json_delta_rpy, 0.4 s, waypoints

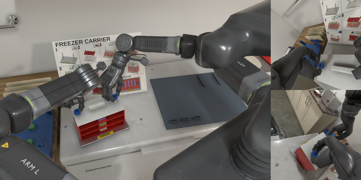R 525 -19 150, 0 0 -100, -31 95 0, 19, tips 15 29 124, 24 63 126, 5 64 125, -10 43 56, -22 42 51. L 543 140 167, 0 0 -100, -88 -47 0, 32, tips 15 -23 124, 23 -70 126, 6 -70 126, -10 -40 66, -22 -39 60. Base. Camera -43 246 782, 61 -39 -69, -54 -84 0

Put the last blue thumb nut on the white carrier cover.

{"right": {"position": {"x": 0.0, "y": 0.0, "z": -2.0}, "rotation": {"roll": 0.0, "pitch": 0.1, "yaw": -0.1}, "grip": 0.04, "thumb": {"thumb_x": 1.7, "thumb_y": 14.9, "thumb_z": -4.3}, "index": {"index_x": -1.5, "index_y": -8.7, "index_z": -2.6}, "middle": {"middle_x": 0.5, "middle_y": -5.7, "middle_z": -2.0}, "ring": {"ring_x": -0.1, "ring_y": 0.3, "ring_z": -0.2}, "little": {"little_x": 0.8, "little_y": -1.0, "little_z": 0.8}}, "left": {"position": {"x": 0.3, "y": 0.4, "z": -0.1}, "grip": 0.33, "thumb": {"thumb_x": 0.1, "thumb_y": 0.0, "thumb_z": 0.0}, "index": {"index_x": -0.1, "index_y": 0.2, "index_z": -1.0}, "middle": {"middle_x": 0.0, "middle_y": 1.4, "middle_z": -0.8}, "ring": {"ring_x": -0.1, "ring_y": 0.6, "ring_z": -0.4}, "little": {"little_x": 0.2, "little_y": 0.0, "little_z": 0.1}}, "base": {"forward": -0.1, "left": 0.2, "turn_left": 0.0}}
